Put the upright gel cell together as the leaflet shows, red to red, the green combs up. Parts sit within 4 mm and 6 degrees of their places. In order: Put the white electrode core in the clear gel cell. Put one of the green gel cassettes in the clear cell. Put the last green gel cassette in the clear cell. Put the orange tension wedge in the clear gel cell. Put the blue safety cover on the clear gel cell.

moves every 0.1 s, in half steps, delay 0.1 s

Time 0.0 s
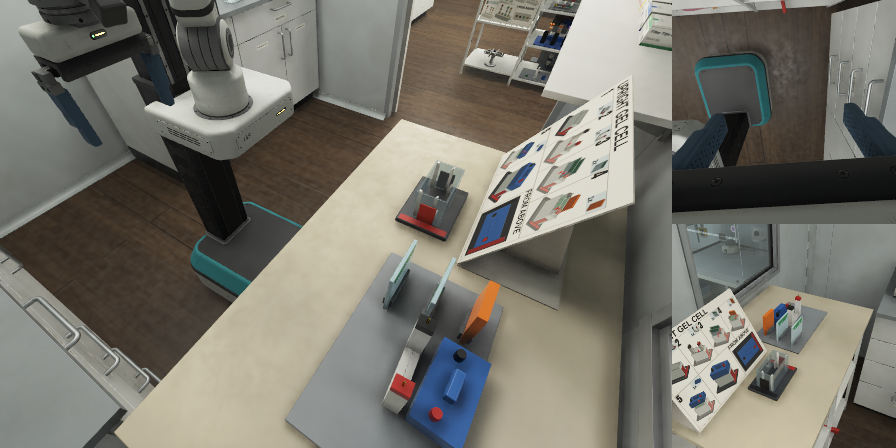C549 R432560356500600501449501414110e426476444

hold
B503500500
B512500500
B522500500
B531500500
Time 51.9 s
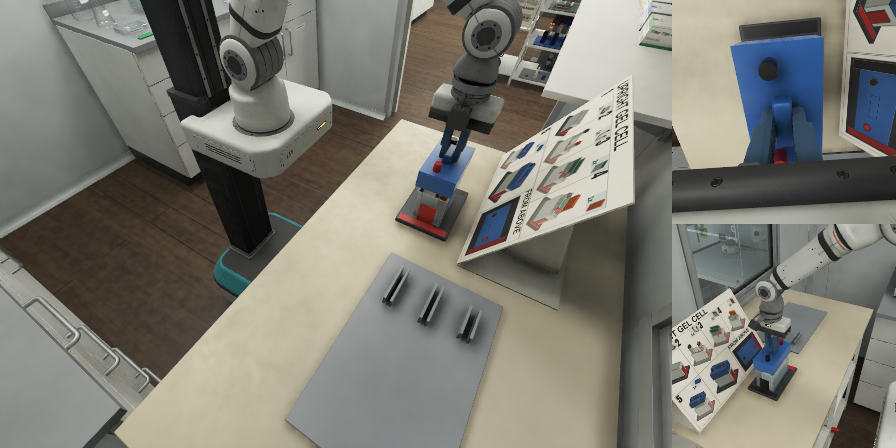C549 R562597384500600500585500448015e496485422

R502506496
R500508498
R498508500
R500510502
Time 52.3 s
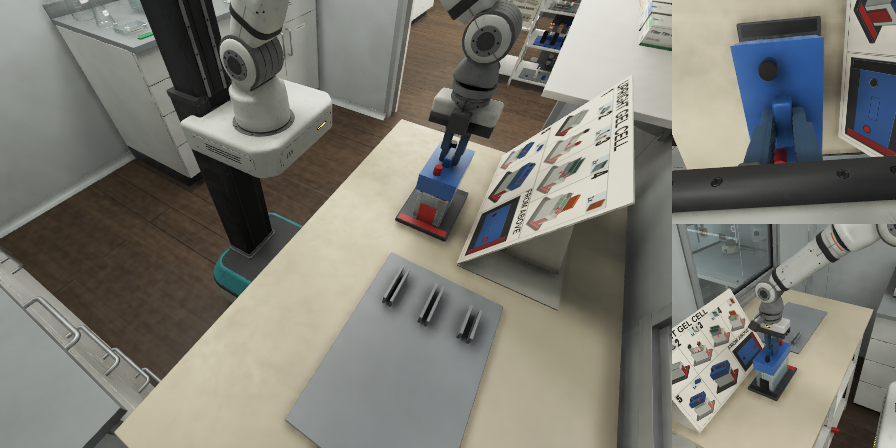C549 R562599383500600500585500448015e497486421

R500510500
R500510500
R500508500
R500508500
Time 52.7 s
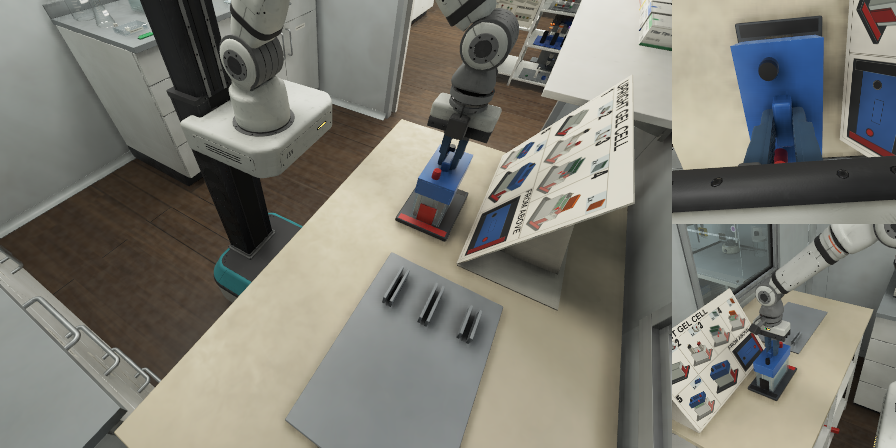C549 R562601383500600500585500448015e498486420

R500506500
hold
hold
R500500500500500500514
hold
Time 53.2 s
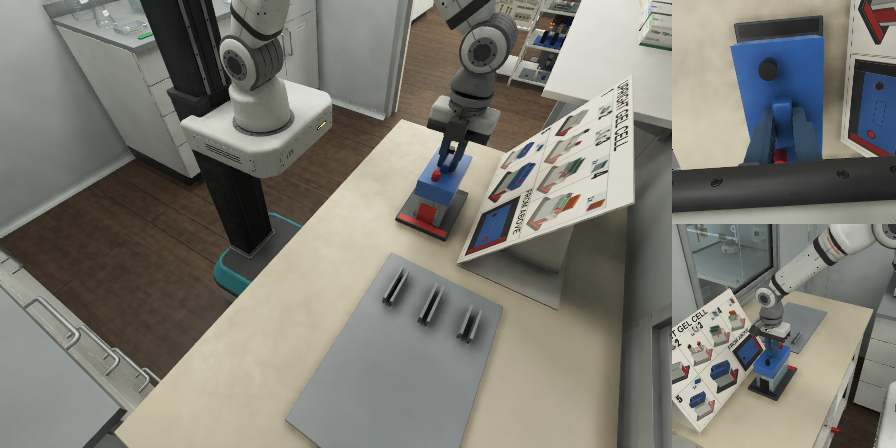C549 R562602383500600500585500448015e499487420

hold
hold
hold
hold
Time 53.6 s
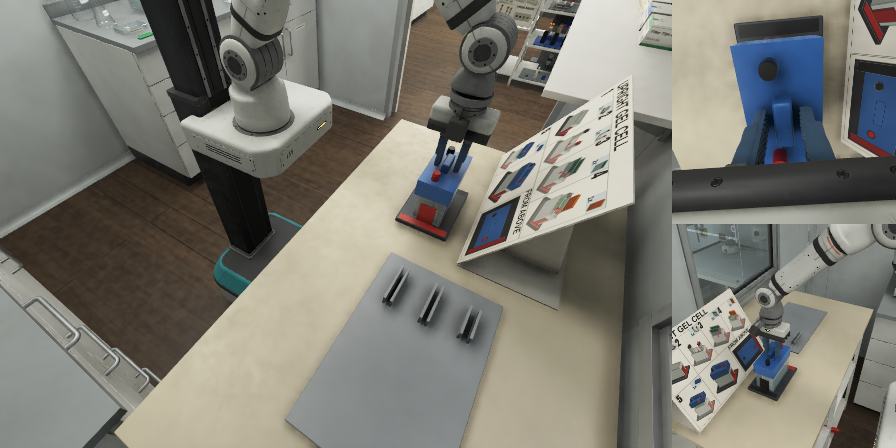C549 R562602383500600500585500448029e499487420

R500498500
R500486500
R500470500500500500531
R498442500
R500418500
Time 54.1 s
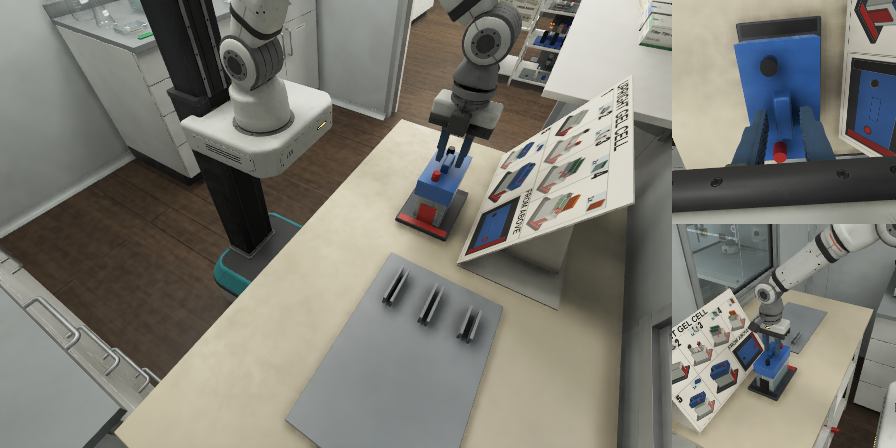C549 R562598383500600500585500448034e498486421

R500406500
R500410500
R500434500
R500460500
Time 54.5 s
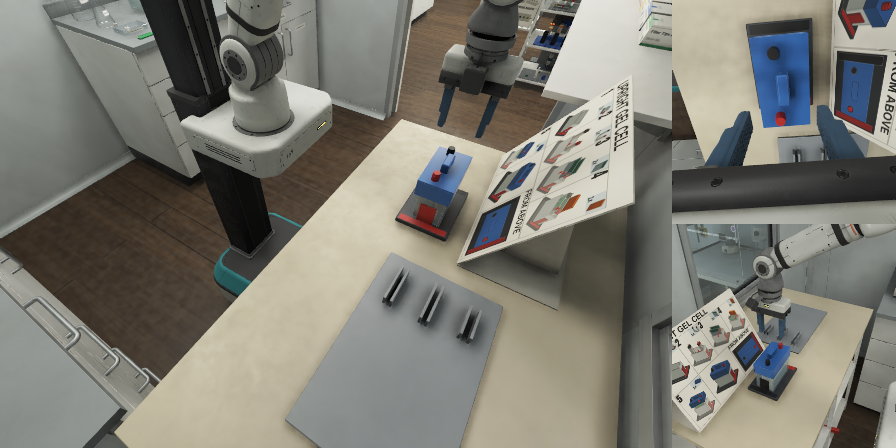C549 R562578383500600500586500448060e490482425

R500482500
hold
hold
hold
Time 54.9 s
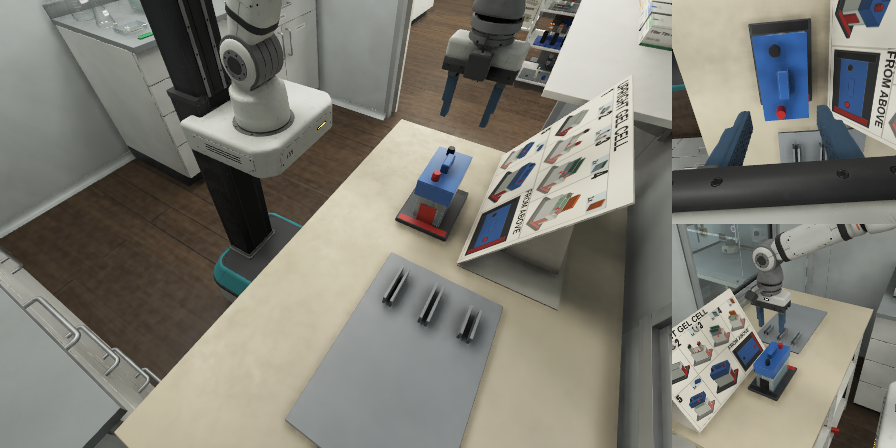C549 R562575383500600500586500448060e488481426

hold
hold
hold
hold
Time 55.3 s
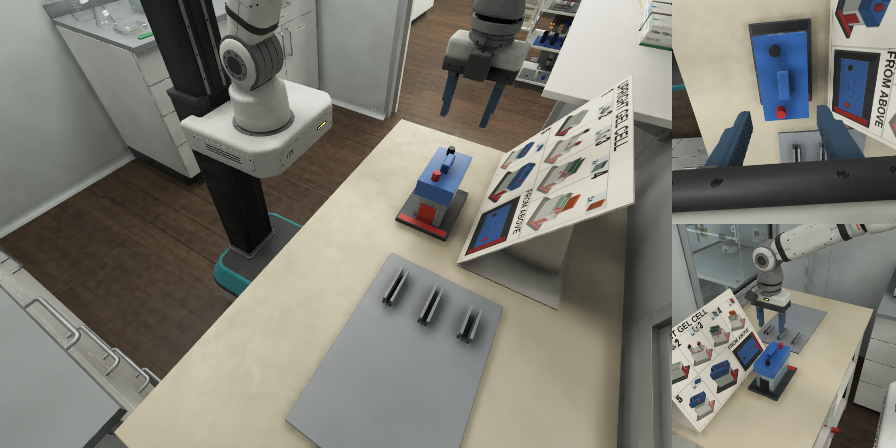C549 R562575383500600500586500448060e488481426

hold
hold
hold
hold
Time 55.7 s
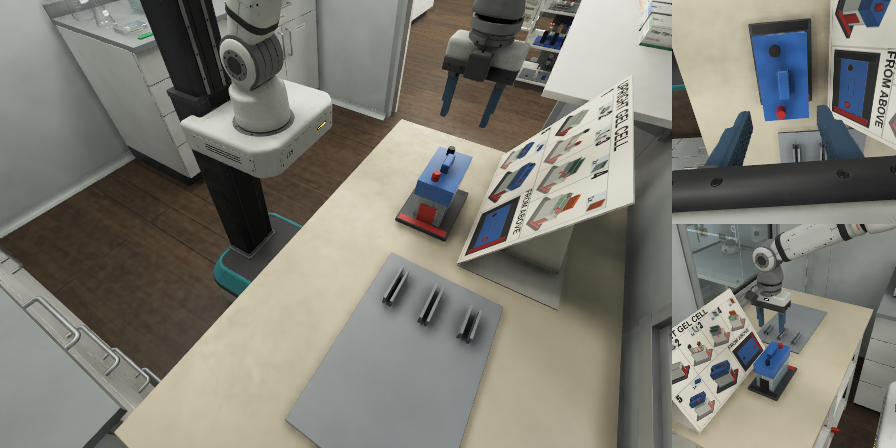C549 R562575383500600500586500448060e488481426

done
